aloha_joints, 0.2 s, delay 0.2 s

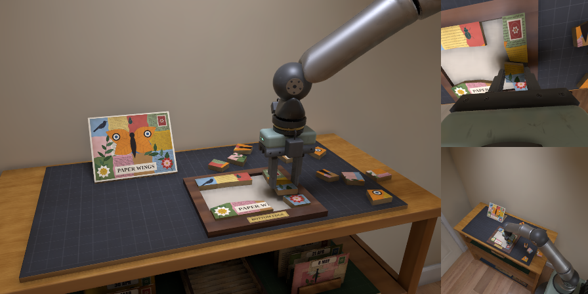R joints -1 37 -17 93 13 52 73, 586 -106 54, -1 0 -100, -100 6 1, 42. Torso joints 470. Base. Camera 942 545 449, -28 -87 -40, -95 30 1
[-0.016, 0.648, -0.291, 1.627, 0.220, 0.904, 1.273, 0.38, 0.470, 0.000, 0.000, 0.000]

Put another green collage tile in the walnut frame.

[-0.015, 0.653, -0.289, 1.630, 0.222, 0.896, 1.271, 0.35, 0.470, 0.000, 0.000, 0.000]
